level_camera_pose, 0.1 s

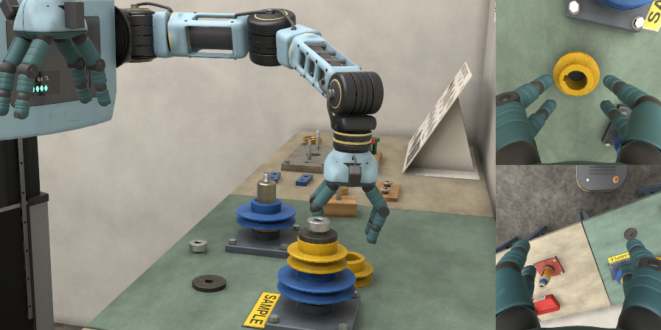R -242 130 883, 0 100 0, 57 0 82, 112, tips 19 -66 131, 19 66 131, -19 66 131, -19 -66 131. L 164 360 1067, -1 100 1, -100 -1 8, 59, tips 18 37 131, 19 -38 131, -19 -38 131, -19 38 131. Base. Camera 1302, 0 23 97, 100 -1 0
R439533471500600500557500582112t500500500i500500500m500500500r500500500 L541590517499600501400499508059t500500500i500500500m500500500r500500500 B500500500

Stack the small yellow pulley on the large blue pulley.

R439532471500600500557500582112 L541592517500600500400500508058m500499499
